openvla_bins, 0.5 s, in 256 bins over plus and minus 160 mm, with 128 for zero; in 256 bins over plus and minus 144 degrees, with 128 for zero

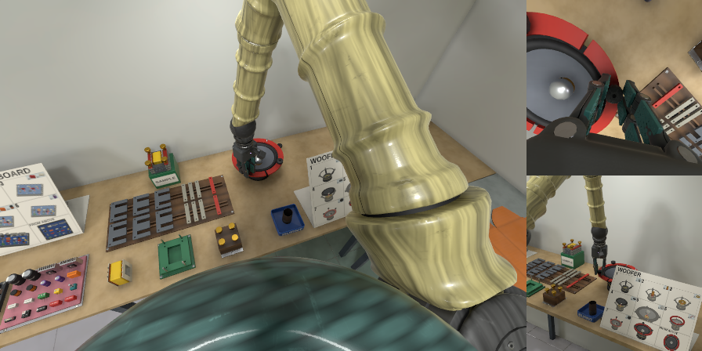R -67 -25 928, 0 61 79, -72 55 -43, 25. Base. Head -19 52. Camera 847, 0 -62 -79

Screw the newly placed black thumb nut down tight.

128 129 128 128 161 170 39 128 128 128 128 128
